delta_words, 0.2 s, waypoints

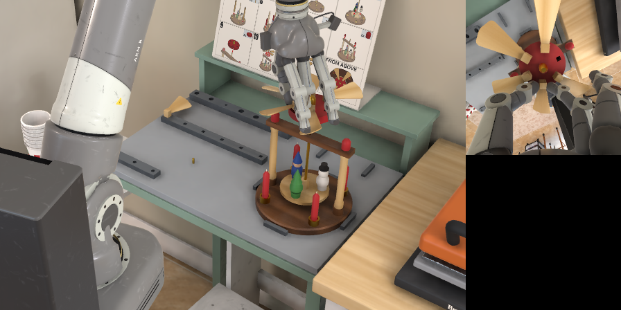R 133 801 1280, 9 99 -9, 41 -12 -91, 14, tips 0 -20 175, 30 95 176, 0 16 179, -30 95 176. Camera 1095, 1 59 81, 100 -2 0

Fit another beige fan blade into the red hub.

R up 3 near 1 tipaway 1 tipleft 1 open 5t500498500i500502499m500502500r500502499
